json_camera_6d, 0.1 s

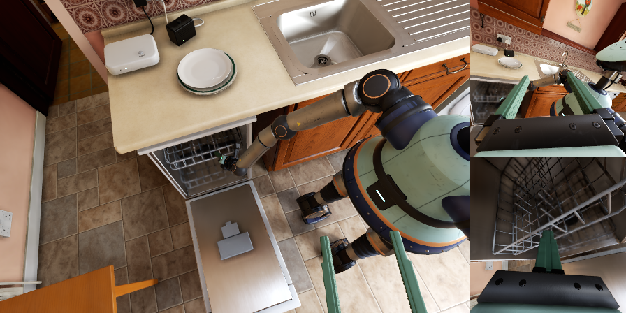R -88 -14 1214, -48 -29 83, 79 27 55, 0. L 177 124 344, 3 -87 50, 88 -22 -42, 80. Camera 1148, -6 -44 -90
{"right": {"position": [-0.088, -0.014, 1.214], "rotation": [0.383, -0.919, -0.099, 0.790, 0.270, 0.550], "gripper": 0.000}, "left": {"position": [0.177, 0.124, 0.344], "rotation": [-0.477, -0.450, -0.755, 0.879, -0.218, -0.425], "gripper": 0.080}}

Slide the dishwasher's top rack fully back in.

{"right": {"position": [-0.088, -0.013, 1.215], "rotation": [0.383, -0.919, -0.098, 0.790, 0.270, 0.550], "gripper": 0.000}, "left": {"position": [0.177, 0.124, 0.344], "rotation": [-0.477, -0.450, -0.755, 0.879, -0.218, -0.425], "gripper": 0.080}}
